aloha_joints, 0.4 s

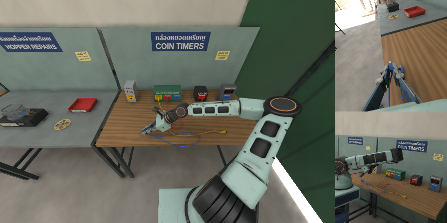R joints 53 75 79 128 -58 27 -36, 406 262 85, 2 75 -66, 100 -1 2, 11. Torso joints 362. Base. Camera 2 134 651, 71 -1 -70, -2 -100 0
[0.921, 1.308, 1.374, 2.233, -1.009, 0.463, -0.628, 0.08, 0.362, 0.000, 0.000, 0.000]

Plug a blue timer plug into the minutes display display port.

[1.203, 1.050, 1.498, 2.380, -1.115, 0.351, -0.518, 0.00, 0.361, 0.000, 0.000, 0.000]
